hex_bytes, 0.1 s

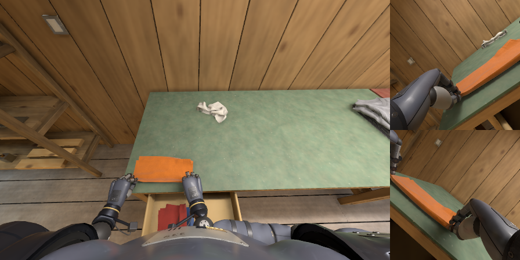R -42 626 196, -17 79 59, -22 -61 76, 0, tips 14 39 124, 21 52 126, 5 50 125, -13 47 121, -28 49 110. L -282 626 189, 4 79 61, -6 61 -79, 0, tips 15 -38 125, 20 -51 126, 3 -50 125, -13 -47 122, -28 -49 109. Base. Head 0 52. Camera 1453, 0 79 62, 100 0 0

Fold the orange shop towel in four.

8027FE7FD800800800FFF800800800800800800800800800800800800800800800800800800800800800FFF800800800800800800800800800800800800800800800800800800800800
